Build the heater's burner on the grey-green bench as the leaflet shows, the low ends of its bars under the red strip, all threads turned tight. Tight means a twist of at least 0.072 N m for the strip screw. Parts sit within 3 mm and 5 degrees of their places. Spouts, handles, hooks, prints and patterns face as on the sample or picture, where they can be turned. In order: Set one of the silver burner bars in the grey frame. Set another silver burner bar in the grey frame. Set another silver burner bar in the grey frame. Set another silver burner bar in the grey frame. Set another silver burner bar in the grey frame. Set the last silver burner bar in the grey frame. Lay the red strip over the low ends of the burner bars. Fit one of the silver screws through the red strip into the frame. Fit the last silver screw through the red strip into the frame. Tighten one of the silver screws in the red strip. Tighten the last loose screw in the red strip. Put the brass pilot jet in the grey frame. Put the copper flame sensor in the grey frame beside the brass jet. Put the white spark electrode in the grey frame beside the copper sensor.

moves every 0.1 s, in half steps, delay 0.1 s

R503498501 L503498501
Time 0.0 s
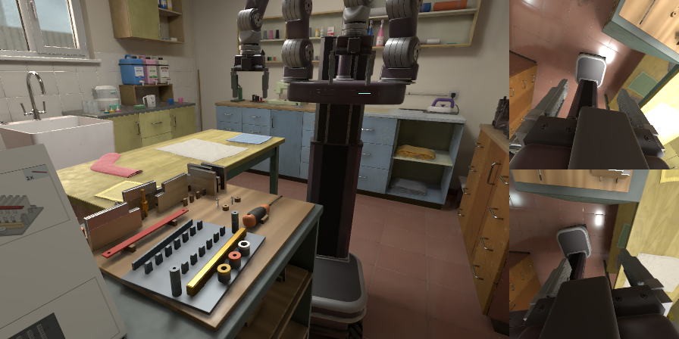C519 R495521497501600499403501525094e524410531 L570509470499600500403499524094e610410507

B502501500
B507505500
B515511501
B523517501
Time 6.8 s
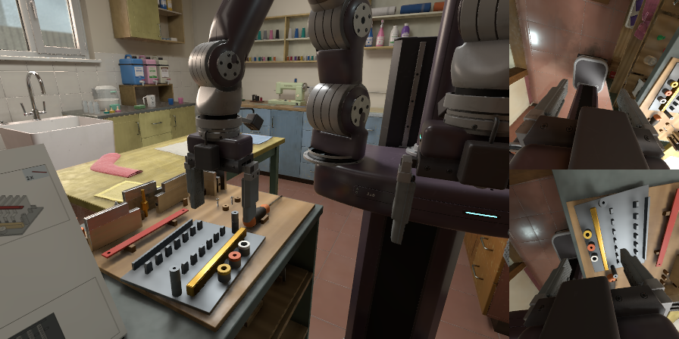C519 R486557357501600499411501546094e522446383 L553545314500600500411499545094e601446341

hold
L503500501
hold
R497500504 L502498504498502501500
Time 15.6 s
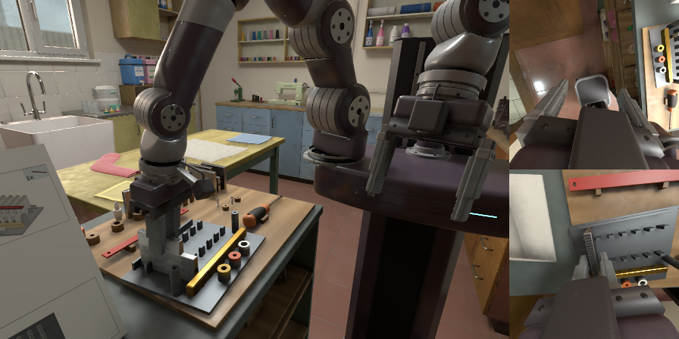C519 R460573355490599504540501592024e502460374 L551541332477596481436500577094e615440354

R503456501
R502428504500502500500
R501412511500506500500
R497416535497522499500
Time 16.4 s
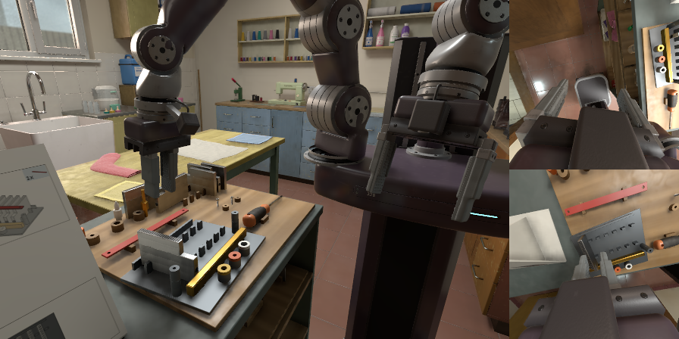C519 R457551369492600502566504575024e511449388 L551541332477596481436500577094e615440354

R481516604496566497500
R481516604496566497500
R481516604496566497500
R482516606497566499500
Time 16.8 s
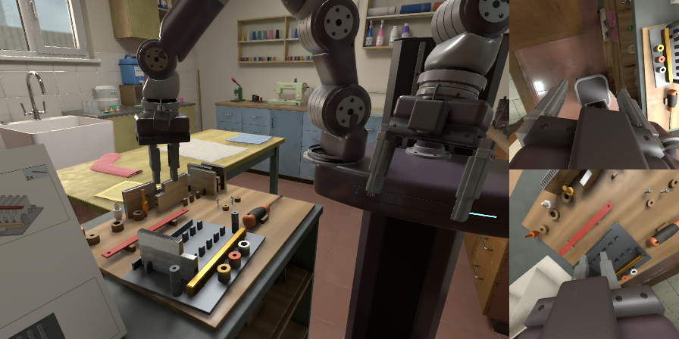C519 R452555391496600501593504536024e505451397 L551541332477596481436500577094e615440354

R481516604497566499500
R483516604499566498500
R483518604500566496500
R481520600501564497500
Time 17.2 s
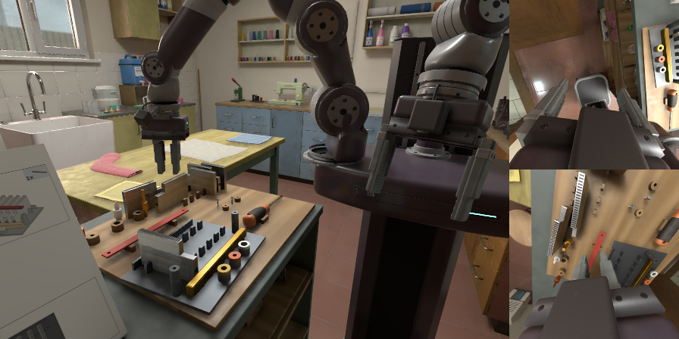C519 R448558413498600500599502489024e499455407 L551540332477595481436500577094e615440354

R483522590499558498500
R489530561500538500500
R497534530502518499500
R500522509
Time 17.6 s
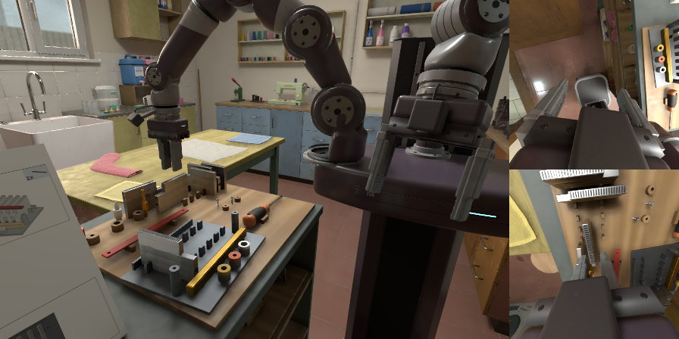C519 R444563428500600498591499458024e495460414 L551540332477595481436500577094e615440354

R503506501501502502500
R502498499
hold
hold
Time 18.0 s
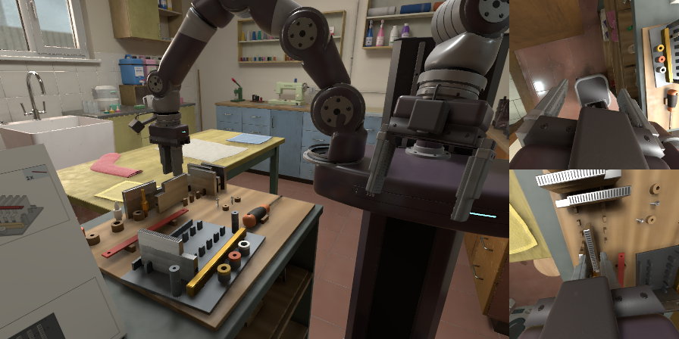C519 R444566429500600499589500455024e493461415 L551541332477595481436500577094e615440354

hold
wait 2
R501500497
hold
hold
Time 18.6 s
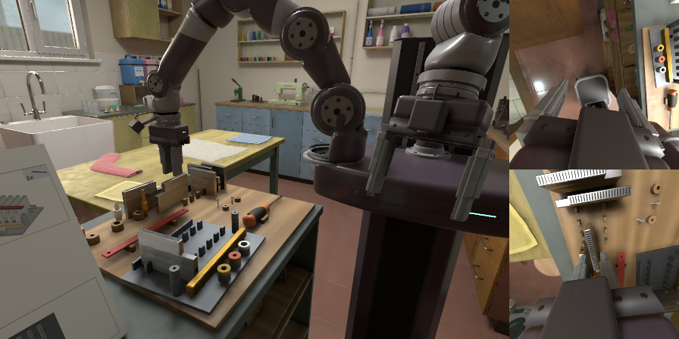C519 R444566429500600499589500455024e493461415 L551540332477595481436500577094e615440354

hold
R501514502
R499532503
R498540501
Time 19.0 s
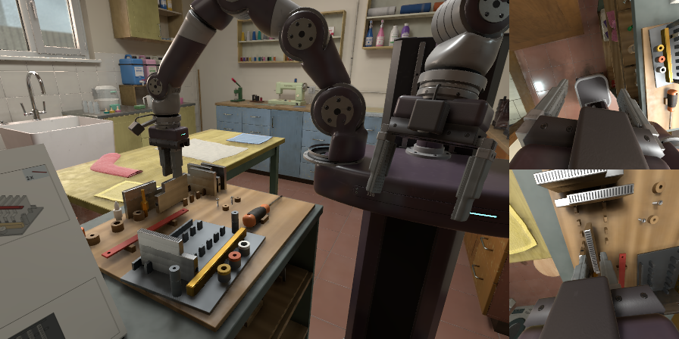C519 R444569429500600499589500455024e493462415 L551540332477595481436500577094e615440354

R500536500
R502520499
hold
R504498498
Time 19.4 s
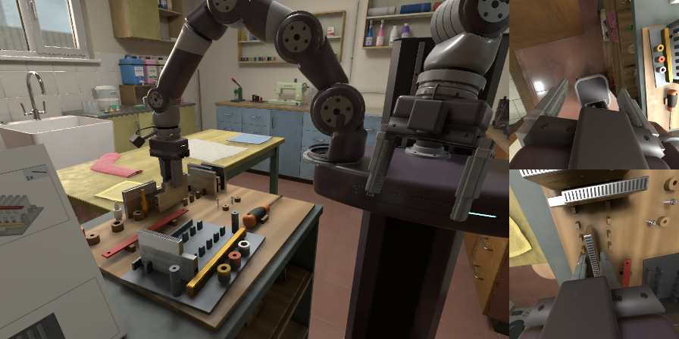C519 R443575430500600499589500455024e489466416 L551540332477596481436500577094e615440354

R504498498500500500476
R502498499
hold
hold
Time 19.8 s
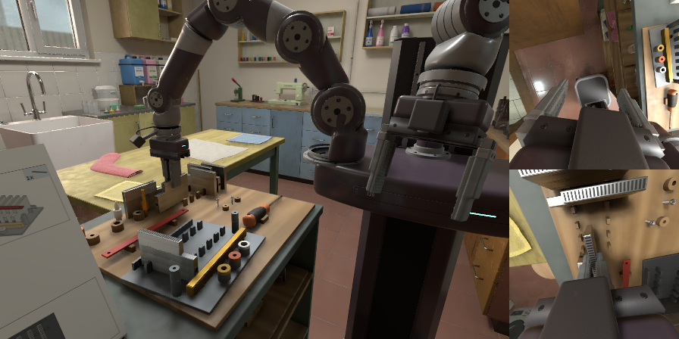C519 R443575429500600499589500455011e489466416 L551540332477595481436500577094e615440354

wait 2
R502480499
R503458496502498499500
R507440481502486499500
R512434461500474500500
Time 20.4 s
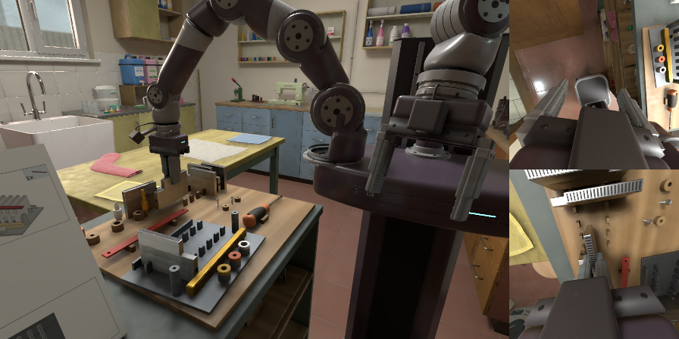C519 R444570429500600500590500456011e493462414 L551540332477596481436500577094e615440354

R519452433500456500500
R524476411500440500500
R528492400499432498500
R528494398499430498500
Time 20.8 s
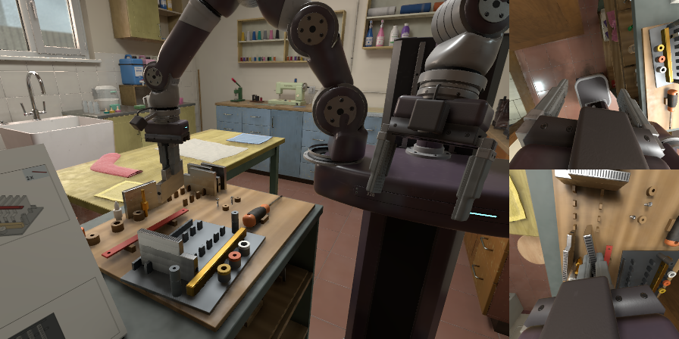C519 R448561414499600501600501490011e499456405 L551540332477595481436500577094e615440354

R528494398497430499500
R528494398497432499500
R528494398497432499500
R528492398499430498500
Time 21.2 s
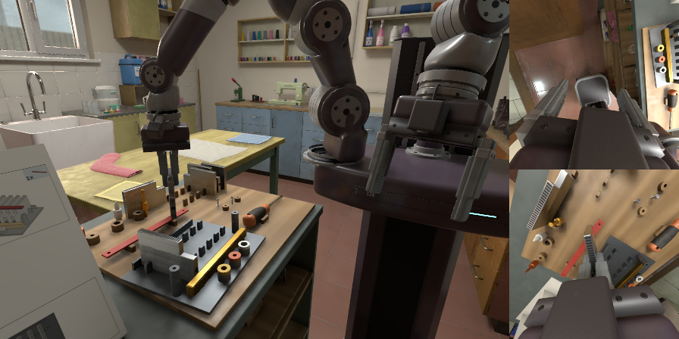C519 R453561392500600501592500540011e503453395 L551540332477595481436500577094e615440354

R528492398499430498500
R527494398497432499500
R527502405497436499500
R524510415499442498500
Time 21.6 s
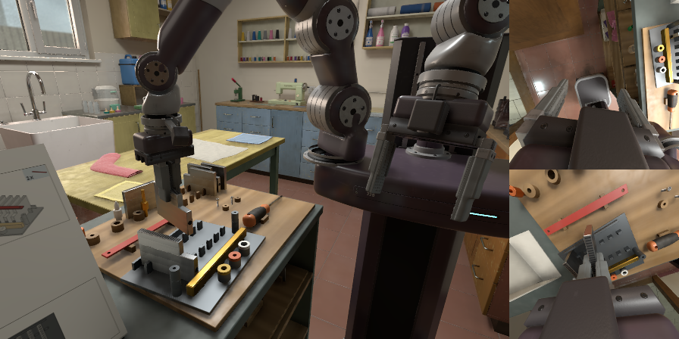C519 R459560371500600501562500579011e506453385 L551541332477596481436500577094e615440354

R515522444499462498500
R509530473497482499500
R505522493
hold
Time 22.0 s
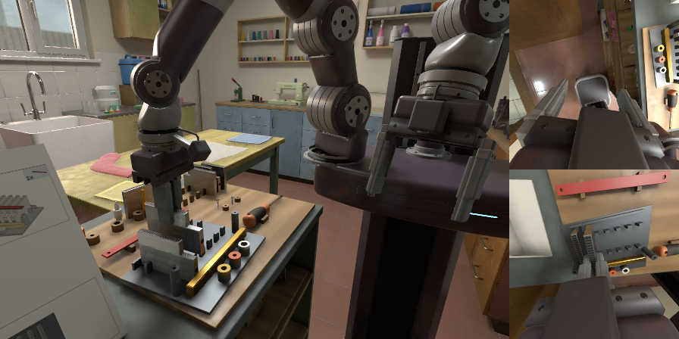C519 R462565361501600500541499591011e504456381 L551541332477596481436500577094e615440354

R503498501
hold
hold
hold
hold
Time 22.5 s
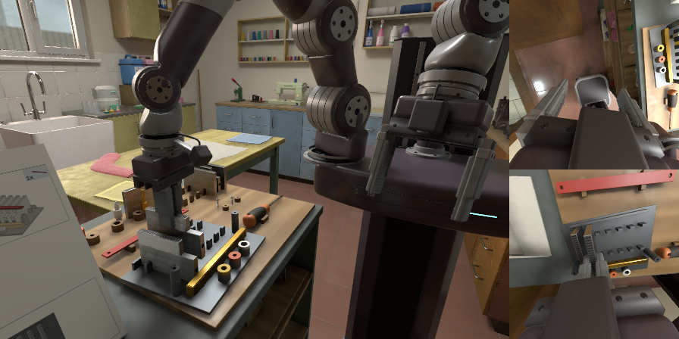C519 R462565361501600500541500591011e504456381 L551541332477596481436500577094e615440354

hold
hold
R504498503
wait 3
R506498499
R508502498
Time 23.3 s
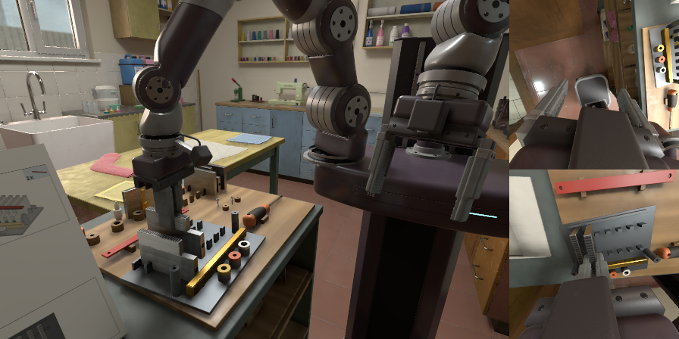C519 R462565361501600500541500591011e504456381 L551541332477596481436500577094e615440354

R506506499
R504512500e488502494 Le500502500
R502518499
R502522499
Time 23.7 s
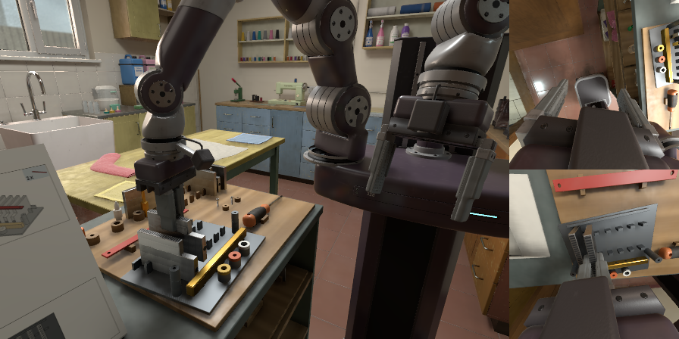C519 R463568361501600500541500591011e502457380 L551540332477595481436500577094e615441354

R502522499
R503522501
R503512501
hold
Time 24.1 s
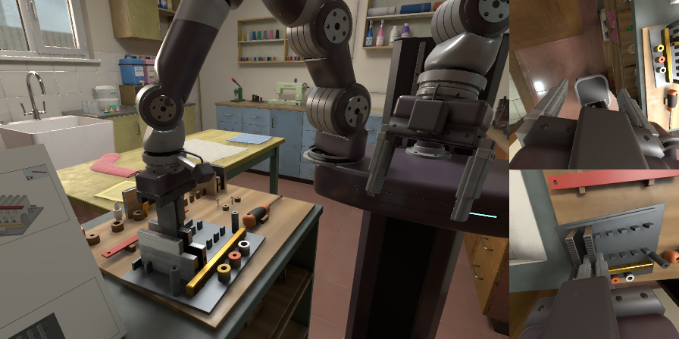C519 R463573361501600500541500591011e500459378 L551541332477596481436500577094e615441354

hold
R503498501500500500510
R503498501500500500505
hold
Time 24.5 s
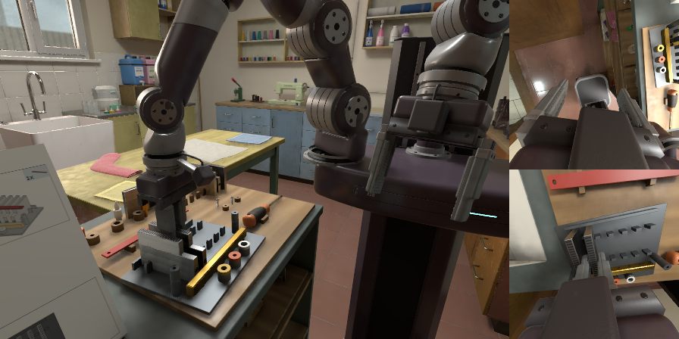C519 R463573361501600500541500591016e500459378 L551541332477596481436500577094e615441354

hold
hold
hold
hold
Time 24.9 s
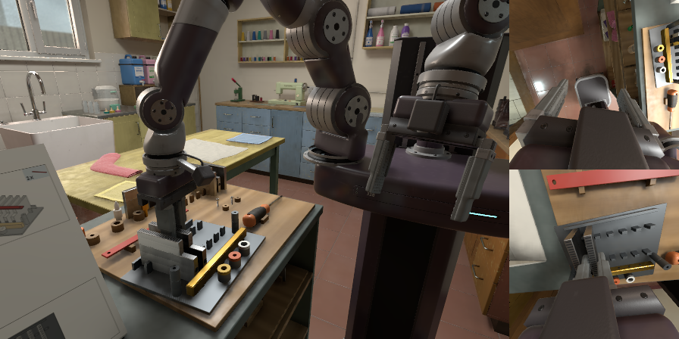C519 R463573361501600500541500591016e500459378 L551541332477596481436500577094e615441354

hold
hold
hold
hold
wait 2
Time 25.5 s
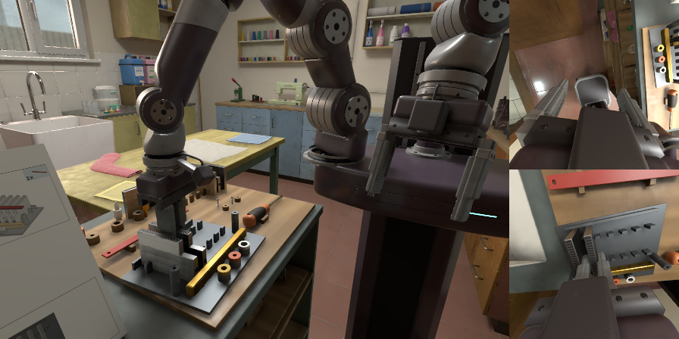C519 R463573361501600500541500591016e500459378 L551541332477596481436500577094e615441354

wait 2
R503480501
R504458503
R502432513501500502500
R502420528
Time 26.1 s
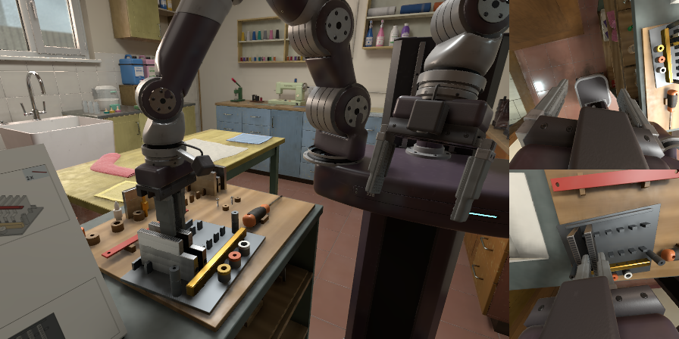C519 R463565362500600500541500591016e504455381 L551541332477596481436500577094e615441354

R501432557
R500456584500502500500
R499478600500504500500
R499492605
